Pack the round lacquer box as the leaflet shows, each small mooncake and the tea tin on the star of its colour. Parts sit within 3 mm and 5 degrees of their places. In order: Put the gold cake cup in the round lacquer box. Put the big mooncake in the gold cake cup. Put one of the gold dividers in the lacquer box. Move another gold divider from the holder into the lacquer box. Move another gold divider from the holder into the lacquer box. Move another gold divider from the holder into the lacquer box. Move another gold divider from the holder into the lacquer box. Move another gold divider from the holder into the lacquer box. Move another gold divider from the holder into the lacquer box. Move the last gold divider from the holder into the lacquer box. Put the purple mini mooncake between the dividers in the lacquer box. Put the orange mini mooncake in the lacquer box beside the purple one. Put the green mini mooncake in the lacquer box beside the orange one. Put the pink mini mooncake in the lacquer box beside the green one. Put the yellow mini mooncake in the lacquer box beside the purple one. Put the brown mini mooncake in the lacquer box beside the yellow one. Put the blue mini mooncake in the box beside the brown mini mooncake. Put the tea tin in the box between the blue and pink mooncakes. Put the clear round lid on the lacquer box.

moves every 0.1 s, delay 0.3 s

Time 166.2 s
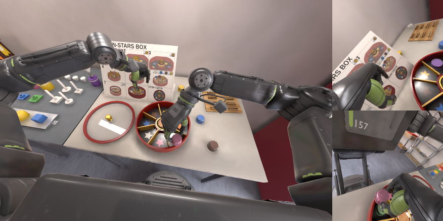C553 R508598294508598485417498444022t515521624i515571625m507544569r490541561l478540555e597558298 L474586352501600500442501418033t515486624i515420625m506457574r490459566l478461560e391545296

R484507502500490500500
R493504501501494500500
hold
hold
hold
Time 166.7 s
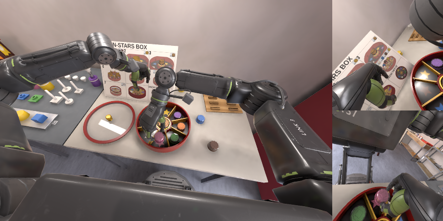C553 R492601297512598487433498426022t515521624i515571625m507544569r490541561l478540555e573561307 L474586352501600500442501418033t515486624i515420625m506457574r490459566l478461560e392545296

hold
hold
R502499498
R503499498
hold
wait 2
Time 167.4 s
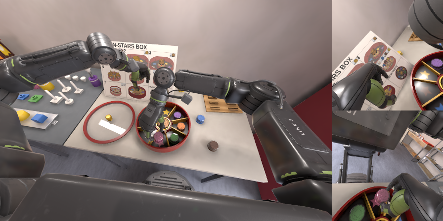C553 R492602297511599488433498425022t515521624i515571625m507544569r490541561l478540555e572561307 L474586352501600500442501418033t515486624i515420625m506457574r490459566l478461560e392545296

R501504500
R502511501499500501500
R503517500
R502519499e502509498
R501518499e500506499
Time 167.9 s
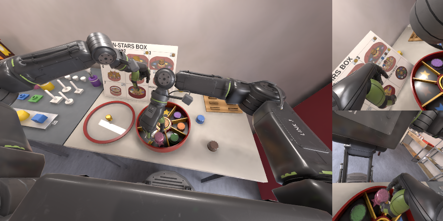C553 R492603298511599488433498425022t515521624i515571625m507544569r490541561l478540555e572561307 L474586352501600500442501418033t515486624i515420625m506457574r490459566l478461560e392545296

R501515499
R500511499
R500507499
hold
hold
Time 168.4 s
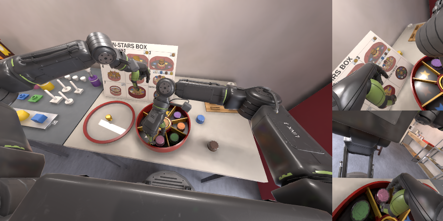C553 R493612298511599487433497426022t515521624i515571625m507544569r490541561l478540555e573566306 L474586352501600500442501418033t515486624i515420625m506457574r490459566l478461560e392545296

hold
Rt500502500i501497500
Rt501500500i500499500
Rt500498500i500502500
hold
hold
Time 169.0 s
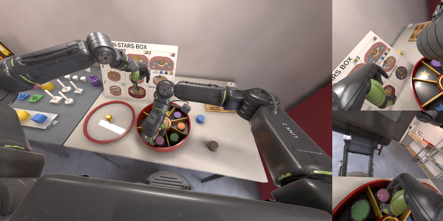C553 R492614298511599487433497426022t515520624i515572626m507544569r490541561l478540555e573567306 L474586352501600500442501418033t515486624i515420625m506457574r490459566l478461560e392545296

Ri500502500m500500501r500500501l500500501
Rm500500503r500500502l500500502
Ri500501500m500500504r500499503
R501497499r500499503l500500502
R501494499m500500502r500500502
R501488499r500500502l500500501
R501483499
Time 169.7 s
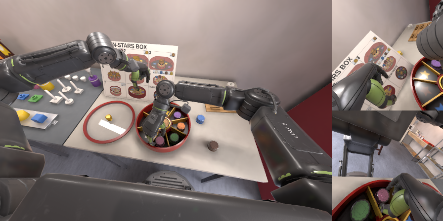C553 R492614298511599487433497426025t515519624i515575625m507544572r490541563l478540557e573567306 L474586352501600500442501418033t515486624i515420625m506457574r490459566l478461560e392545296

R507481498502501501500t500495500i500505500l501499502 L505498497501500501500
R518482497503502503500 L514496495501499502500
R532486495505504505500 L527495491502498503500e517490515
R544490493507505507500 L540496488503498504500
R552493492508505508500e561496471 L548497487503498504500
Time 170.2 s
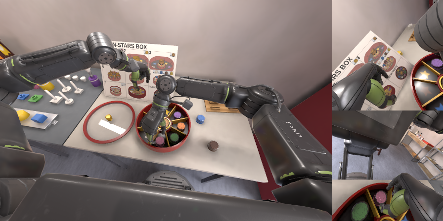C553 R494607298510599488433498426027t515518624i515576625m507544574r490540566l478540559e574564306 L475586352501600501442501418033t515486624i515420625m506457574r490459566l478461560e392544296

R554495492508505508500 L552498487503498504500
R553497492508505507500 L553499491503498504500
R552500492508505506500 L553501495503498504500e557491524
R552502492508505506500 L552503501502498505500e558491519
R553504492508506507500 L551505508502498505500
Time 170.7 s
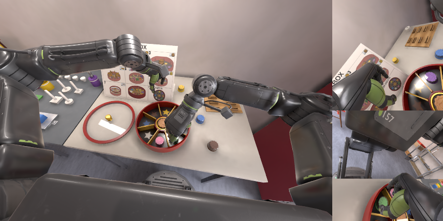C553 R516603295497600501427498432033t515514624i515580625m507544574r490540566l479539560e603562293 L495585347494600505445501417033t515486624i515420625m506457574r490459566l478461560e408539309

R550506492508506507500 L546508519503498504500
R544508493509505506500 L537512530503498504500
R533511494508505504500 L525515539503498504500
R520512496507504503500 L514518545503498503500
R510509498505503502500 L504522547503498503500e525513500
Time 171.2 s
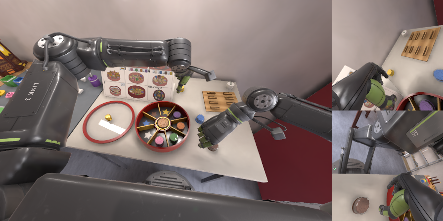C553 R544604293485597518420499440033t515514624i515580625m507544574r490540566l479539560e629561260 L522587351485598509448500414033t515486624i515420625m506457574r490459566l478461560e439537319

R503504499502501501500 L498525547503498504500
L495527541503498504500
L493530533503499504500
L493529523503499504500e515525497
L495524512503499503500e512525498
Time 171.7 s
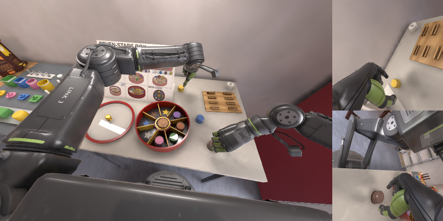C553 R555610292481593530417501445033t515514624i515580625m507544574r490540566l479539560e634558242 L530598374476596512452499412033t515486624i515420625m506457574r490459566l478461560e457544320

L497516504502499502500e505518497
L497506501
hold
hold
hold
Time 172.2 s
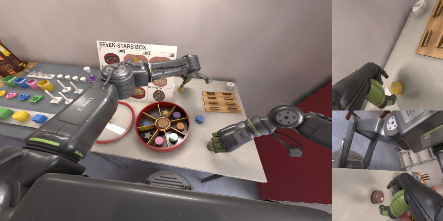C553 R555610291481594530417501445033t515514624i515580625m507544574r490540566l479539560e634558242 L528612385470594515454500411033t515486624i515420625m506457574r490459566l478461560e464555318

hold
hold
R497499499 L497499500
hold
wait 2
L498503499
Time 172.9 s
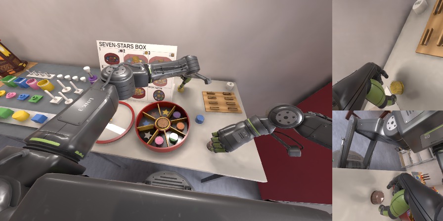C553 R554610291481594530417500445033t515514624i515580625m507544574r490540566l479539560e634558242 L527612386469594516454500411033t515486624i515420625m506457574r490459566l478461560e464556318

L497508499501500499500e498509500
R499499500 L498511499e499513499
L499511499t500495500i500505500e502513498
L499508499
L499505499t500495500i500505500
L499501499t500496500i500505500
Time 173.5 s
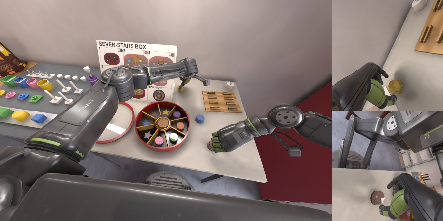C553 R554610292481594530417500445033t515514624i515580625m507544574r490540566l479539560e634558243 L527615386470594516454501411033t515486624i515420625m506457574r490459566l478461560e463559318

Lt500496500i500505500
Lt500496500i500505500
Lt500497499i500503499
Lt501496499i501504499m500500498r500500498l501500498
Lt501494499i501506499m500500497r500500497
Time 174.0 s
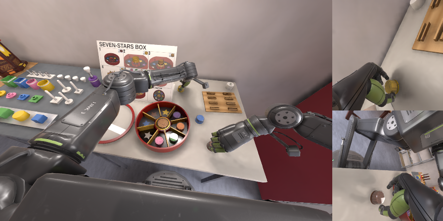C553 R554610292481594530417500445033t515514624i515580625m507544574r490540566l479539560e634558243 L527619385470594516454501411024t515481625i515427626m506457574r490459566l478461560e463561318

Lm500500497l501500497
L499495499t500495500m500500497r500500497
L499490498
L501482492500501500500m500500498r499499498l500499499
L503476484500502500500
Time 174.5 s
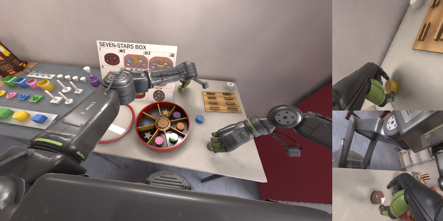C553 R554610292481594530417500445033t515514624i515580625m507544574r490540566l479539560e634558243 L527618385470594516454501411023t515480624i515428625m506457571r490460563l479461557e463561318

L505475471500504500500
L505477460500505500500
L505480453500505500500e487488503
L504484450500504500500e490488502
R499499499 L500487449500504500500
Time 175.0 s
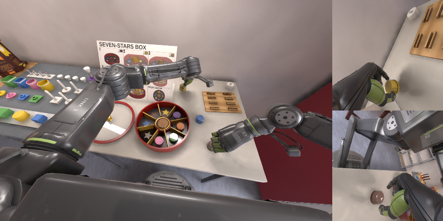C553 R554610292481594530417500445033t515514624i515580625m507544574r490540566l479539560e634558243 L529609376471594518450501413023t515480625i515428625m506457568r490459561l479460555e459557319

L494489449499505500500
L485491452499505500500
L476493456499505501500
L465497466499505501500e467498499
L456500477499505500500e458499496
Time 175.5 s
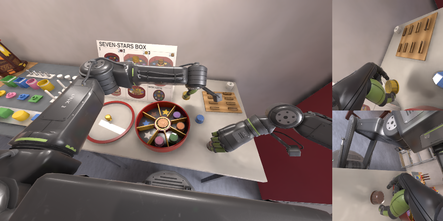C553 R554610292481594530417500445033t515514624i515580625m507544574r490540566l479539560e634558243 L529601350473594521442501418023t515480625i515428625m506457568r490459561l479460555e451552320

L455504489499505500500e455501493
L460507497499504500500e459503491
L471508501500504501500e468503492
L481508501500503501500e479502494
L491504500e489501497
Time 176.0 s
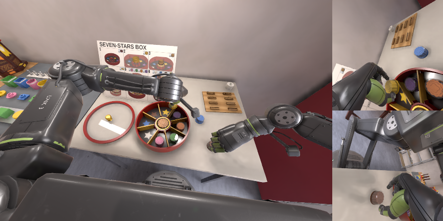C553 R554610292481594530417500445033t515514624i515580625m507544574r490540566l479539560e635558243 L510602337475594523435501424023t515480625i515428625m506457568r490459561l479460555e431552319

L497500500
L499499500
hold
L499500499
L498505499499501500500
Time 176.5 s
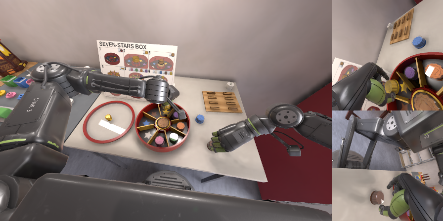C553 R554610292481594530417500445033t515514624i515580625m507544574r490540566l479539560e635558243 L503604338475594523433500426023t515480625i515428625m506457568r490459561l479460555e421552316

L498511500
L498516500
L498520500
L499519499
L499516499
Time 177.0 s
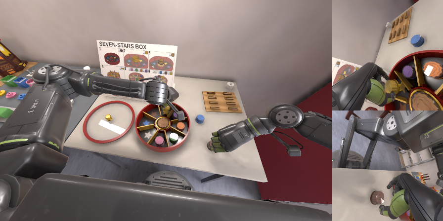C553 R554610292481594530417500445033t515514624i515580625m507544574r490540566l479539560e635558243 L503607338475594523432500427023t515480625i515428625m506457568r490459561l479460555e421554316

L499511499
L499507499
L499503499
hold
hold
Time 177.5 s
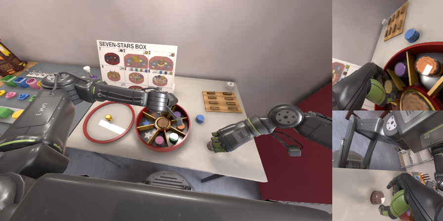C553 R554610292481594530417500445033t515514624i515580625m507544574r490540566l479539560e635558243 L502616338475594522432499427023t515480625i515428625m506457568r490459561l479460555e421560315

R500505499 Lt500497500i500502500
R500511499499500501500 Lt501500500i500500501
R500513499 Lt500502500i500498500
R499511498500500500500t500506500i500495500 L499499500t500503500i500498500
R499508498 L499495500
R498504499i500495500 L499490499t500501500m500500501r500500501
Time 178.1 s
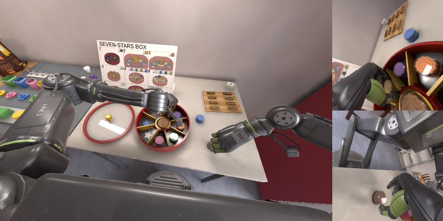C553 R555612292480594529417500445033t515514624i515580625m507544574r490540566l479539560e635559243 L503617338475594523432500427024t515481625i515427626m506457568r490459561l479460555e421561315

Rt500504500i500494500 L499485499t500499500m500500503r500500502l500500502
Ri500494500 L497481499m500500504r500501503
R500499499t500499500i500499500 L487481498499501498500m500500504r500501503e485486495
Rt500503499i501496499r500500499l500500499 L475484496498502497500t500499500r500500502l500500501
Rt500504499m500500497r500500497l500500497 L461488494497504496500m500500502r500500502l500500501
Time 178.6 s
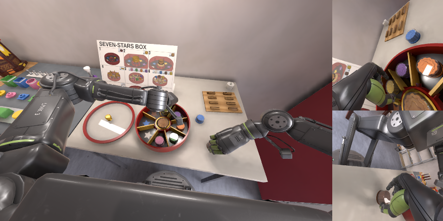C553 R554616292480594529417500445024t515520624i515574626m507544574r490540566l479539560e634560243 L503613338475594523432500427027t515483625i515426626m506457570r490459562l479460556e420559315

Rt500506499i500495499 L451491493496505496500
Rm500500497r500500497l500500497 L447494493496504496500
Rm500500497l500501498 L447495493495504495500l501501501
Rt501504500r500501498 L447497493495505496500
L446499493495505496500
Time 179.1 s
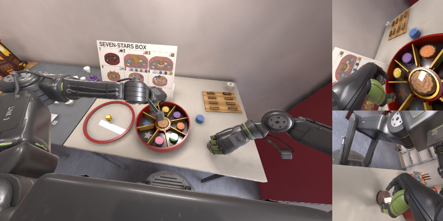C553 R555617291480594529417499445023t515520624i515572625m507544571r490540564l479539557e634560243 L487606336481596520428500430026t515482625i515425626m506457574r490460566l478460558e401554305

L446500493495504496500
L446500493495504496500
L447502493495505496500
L448503493495505496500
L453505494494505496500
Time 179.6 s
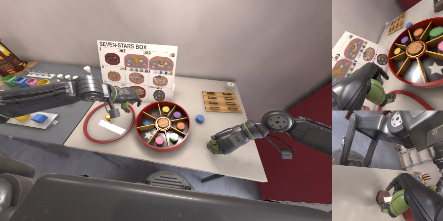C553 R555617292480594529417500445023t515520624i515572625m507544568r490541561l478540555e635560243 L459605332491599512423501436026t515482625i515425626m506457574r490460566l479461559e377552276

L460506495494505497500
L471508496495504497500
L481509497497503498500
L491505499498502499500
L498501500
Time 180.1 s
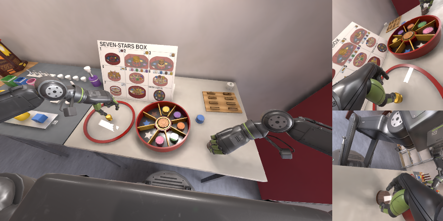C553 R555617292480594529417500445023t516520624i514572625m507544568r490541561l479540555e635560243 L433608329500600503418502442026t515482625i515425626m506457574r490460566l479461559e370551254

Rt499505499
hold
hold
hold
R501500500
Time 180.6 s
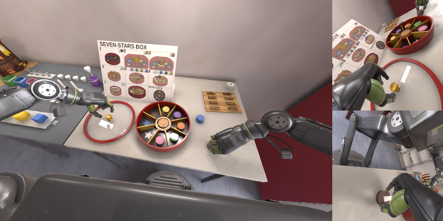C553 R555617292480594529417500445023t515520624i514572625m507544568r490541561l478540555e635560243 L428610328502600500417502445026t515482625i515425626m506457574r490460566l479461559e369550252

L502500500
hold
hold
hold
R501495500
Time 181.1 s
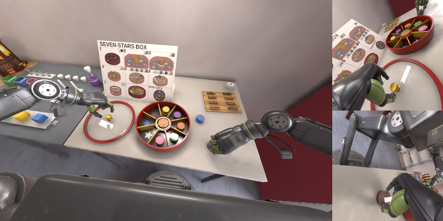C553 R555617292480594529417500445023t515520624i514572625m507544568r490541561l479540555e635560243 L428610328502600500417502445026t515482625i515425626m506457574r490460566l479461559e369550252

R500490500500501500500
R496481503500504500500
R490473506500508500500
R477470513500511500500e497497520
R466471520500514500500
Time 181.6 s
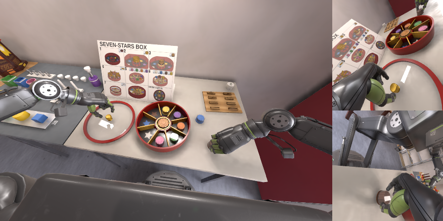C553 R555615292481594529416500445022t514520624i514572625m507544568r490541561l479540555e635559243 L428611328502600500417502445026t515482625i515425626m506457574r490460566l479461559e369550252

R459476525500515500500 L500499500
R456481527500515500500
R455486527500515500500
R454489527500515500500
R454493527500516500500t501504500e465496552
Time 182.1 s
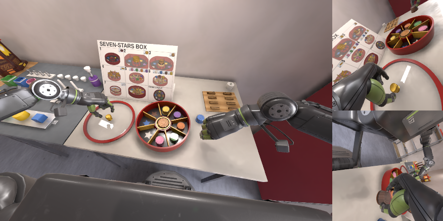C553 R541601300488594532407500464023t514520624i514572625m507544568r490541561l479540555e632559257 L428610328502600500417502445026t515482625i515425626m506457574r490460566l479461559e369550252

R454495527501516500500
R454497527501515501500
R454499528501515501500
R454502528501515500500
R455504527501516500500
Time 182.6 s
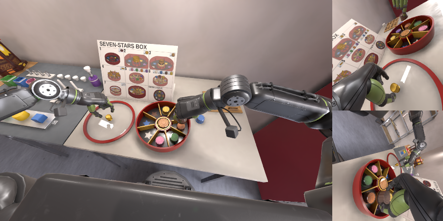C553 R516595315497594534400500492023t515520624i514572625m507544568r490541561l478540555e614559286 L428610328502600500417501445026t515482625i515425626m506457574r490460566l479461559e370550252

R459507525501516500500
R465511522501515500500
R476513515501513501500
R487513508500510501500e481505505
R496508503500505500500e491503502
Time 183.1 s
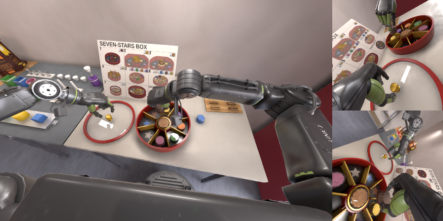C553 R492597329507594533402500520023t515520625i514572625m507544568r490541561l478540555e587560303 L429610328502600500417501445026t515482625i515425626m506457574r490460566l479461559e370550252

R500502501e496500501
Re499501500
hold
hold
hold
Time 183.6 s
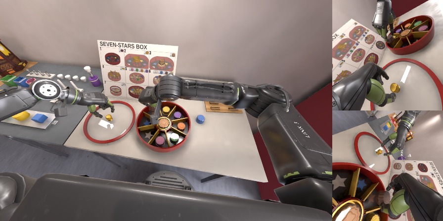C553 R484602334511594531406500534023t515520625i514572625m507544568r490541561l478540555e577563306 L429610328502600500417502445026t515482625i515425626m506457574r490460566l479461559e370550252

hold
R502499499
hold
R502499498
hold
hold
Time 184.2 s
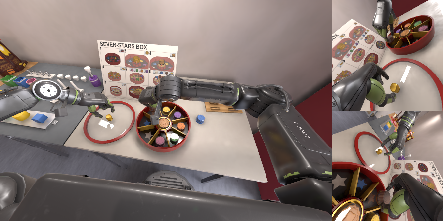C553 R485602334511594532406500534023t515520625i514572625m507544568r490541561l478540555e578563306 L429611328502600500417502445026t515482625i515425626m506457574r490460566l479461559e370550252

hold
R500504499
R500510498
R501516498
R501519498
R501518499
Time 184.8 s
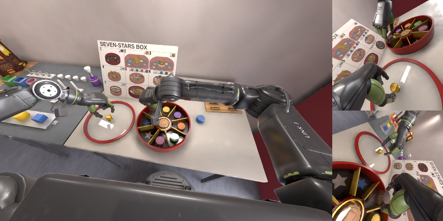C553 R485603334511594531406500534023t515520625i514572625m507544568r490541561l478540555e578564306 L429611328502600500417502445026t515482625i515425626m506457574r490460566l479461559e370550252

R501515499
R501510499
R501506499
R501502499
hold
